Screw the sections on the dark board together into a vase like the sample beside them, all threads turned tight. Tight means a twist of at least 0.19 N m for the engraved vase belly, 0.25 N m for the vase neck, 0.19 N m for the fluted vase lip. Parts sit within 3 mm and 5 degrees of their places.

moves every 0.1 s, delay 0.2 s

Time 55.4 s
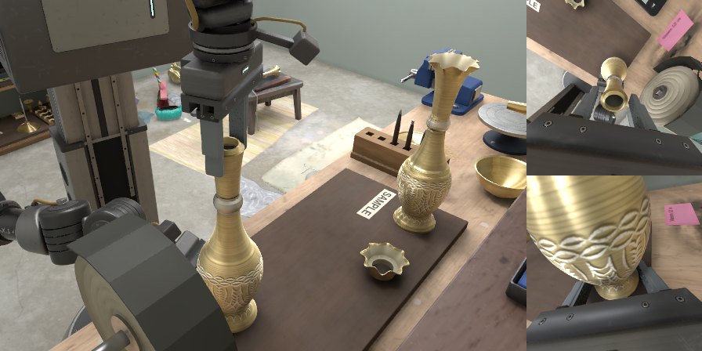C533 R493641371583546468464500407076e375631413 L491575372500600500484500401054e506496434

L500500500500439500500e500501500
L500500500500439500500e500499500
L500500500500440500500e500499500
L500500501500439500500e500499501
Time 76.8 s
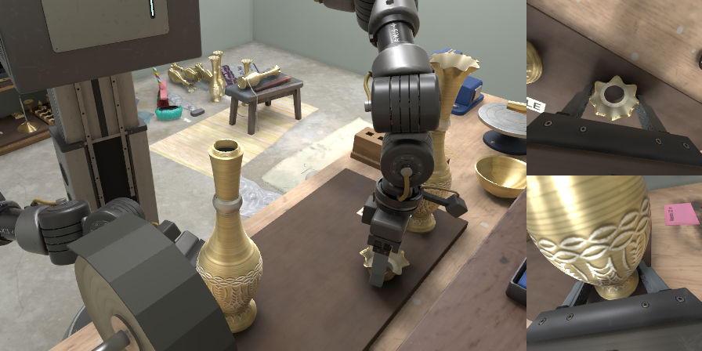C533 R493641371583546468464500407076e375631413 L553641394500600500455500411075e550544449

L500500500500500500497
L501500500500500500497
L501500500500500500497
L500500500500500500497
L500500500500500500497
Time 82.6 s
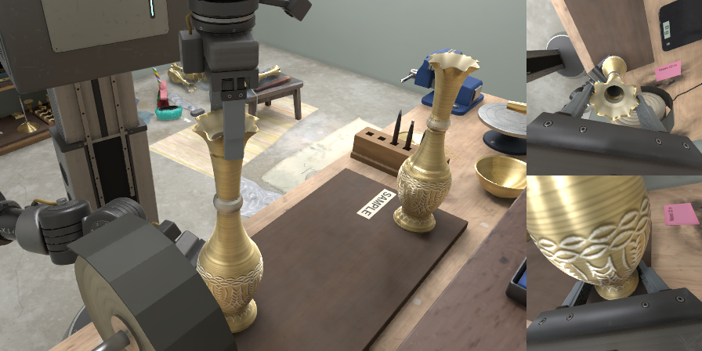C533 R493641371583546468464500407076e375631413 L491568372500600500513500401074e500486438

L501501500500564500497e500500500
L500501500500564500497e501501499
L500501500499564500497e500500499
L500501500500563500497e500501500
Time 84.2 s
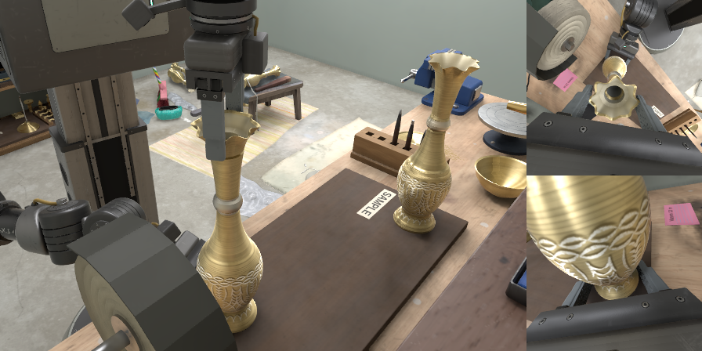C533 R493641371583545468464500407076e375631413 L491568372500600500530500596074e499485439

L501501500500501500497
L500501500500499500497
L500501500500499500497
L500501500500499500514
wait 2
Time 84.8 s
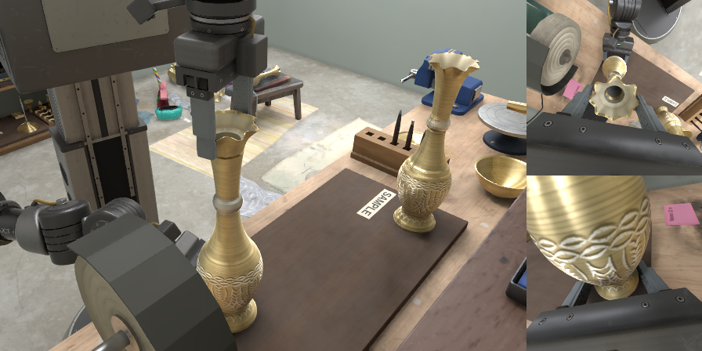C533 R493641371583545468464500407076e375631413 L491568372500600500543500590074e497484439

hold
L501499500500496500500
L501499500500476500500
L501500500500455501500
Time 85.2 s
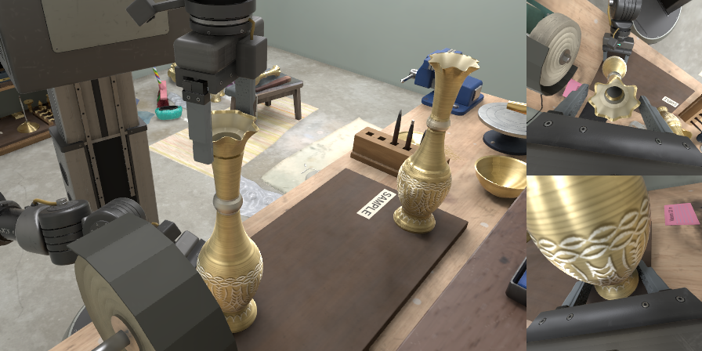C533 R493641371583546468464500407076e375631413 L491569372500600500543500590088e497484439

L500500500500443501500
L500500500500440500500
L500500500500441500500
L500500501500441500500
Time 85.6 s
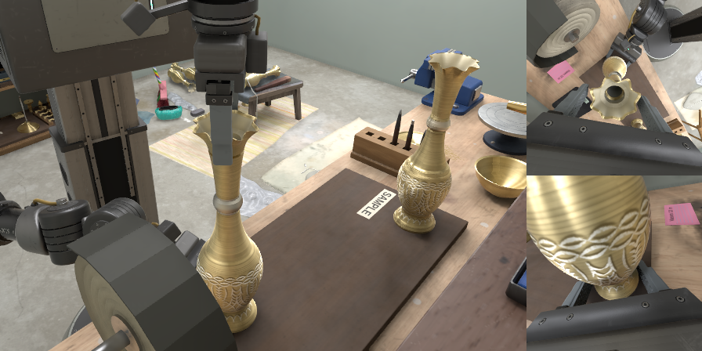C533 R493641371583546468464500407076e375631413 L491568372500600500491500600088e500486438

L501500501500440500500
L501500500500441500500e502508495
L500500500501441500500e499503498
L499500500501441500500e498501499
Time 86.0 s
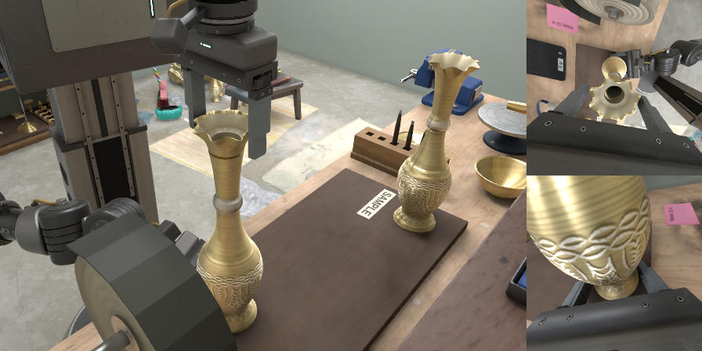C533 R493641371583546468464500407076e375631413 L491568372500600500420500560088e503491436

L500500500500440500500e499500499
L500501500500441499500e500500501
L501500501500441500500e500499500
L500500501500441500500e500499501
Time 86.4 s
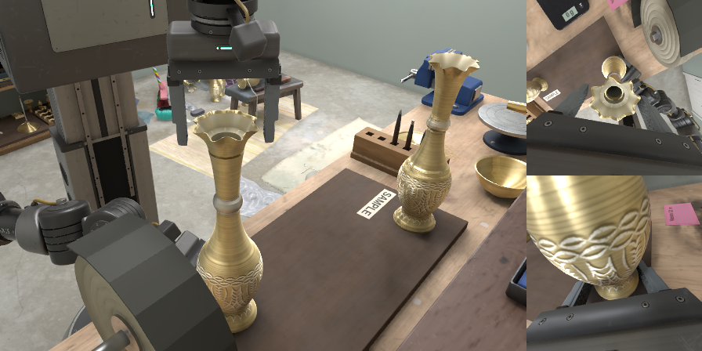C533 R493641371583546468464500407076e375631413 L491568372500600500402500480088e503492435

L500500500500440500500e500500500
L500500500500440500500e499500499
L500500500500440500500e500500500
L500500500500440500500e500500500
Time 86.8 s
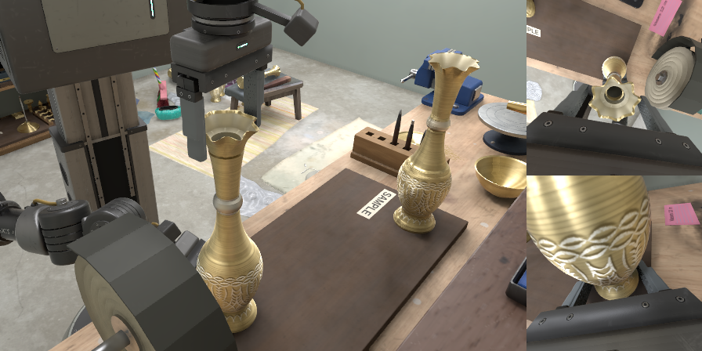C533 R493641371583546468464500407076e375632413 L491569372500600500449500414088e503492435

L501500500500440500500e500500500
L500500500500440500500e500500500
L500500501500441500500e499500499
L500500500500441500500e499499500
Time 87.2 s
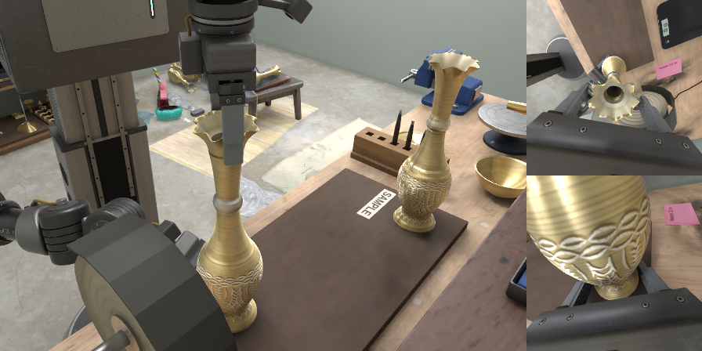C533 R493641371583546468464500407076e375631413 L491569372500600500541500409088e503492435

L500500500500441500500e500500500
L501500500500441500500e500500500
L501500500500440500500e501501500
L500500500500444500497
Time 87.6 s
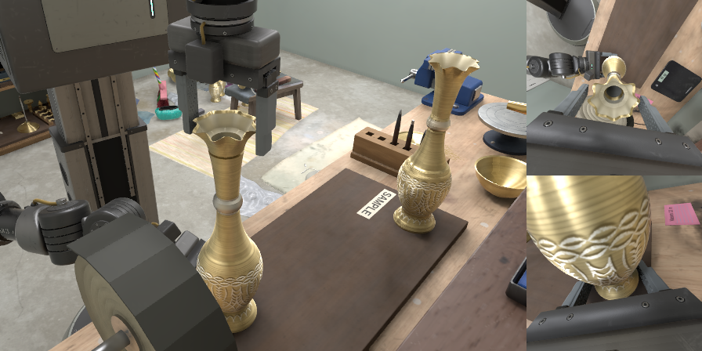C533 R493641371583546468464500407076e375631413 L491569372500600500592500460088e503492435

L500500501500465500500
L500500501500488500497
L501499500500500500497
L500500500
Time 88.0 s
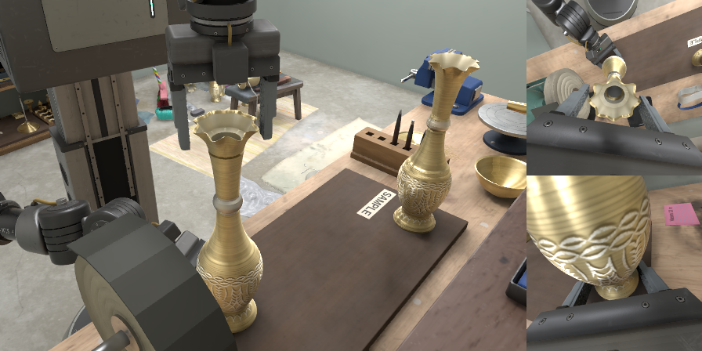C533 R493641371583546468464500407076e375631413 L491569372500600500595500530085e504493434

L500500500500500500497
hold
L501500501500500500497
hold
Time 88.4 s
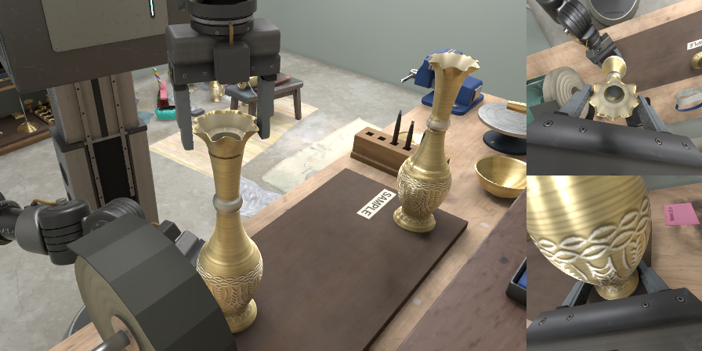C533 R493641371583546468464500407076e375631413 L491568372500600500595500530079e503493434

L500500500500500500497
L500500500
L500500500500500500497
hold
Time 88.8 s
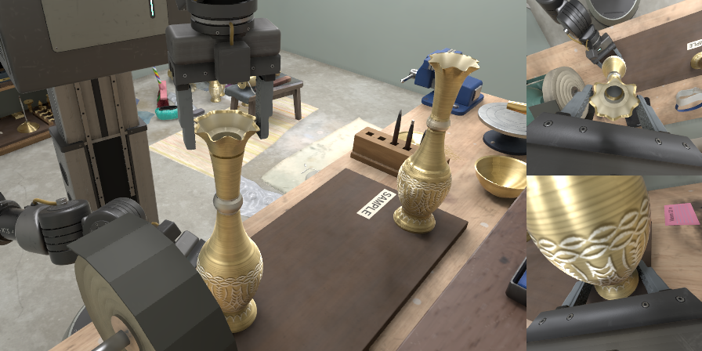C533 R493641371583546468464500407076e375631413 L491568372500600500595500531075e504493434

L501500500500504501497
L501500500500524501497
L500500500500545500497
L500500500500557500497e493486508
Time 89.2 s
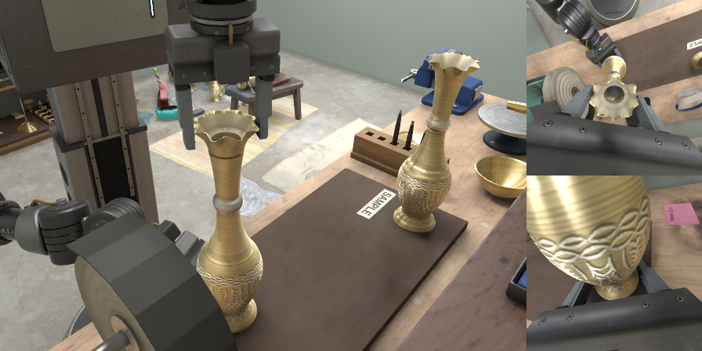C533 R493641371583546468464500407076e375631413 L491568372500600500597500526075e503493435

L500500500500560500497
L501500501500560500500
L500500500500559500497
L501500500500559500497e497495503
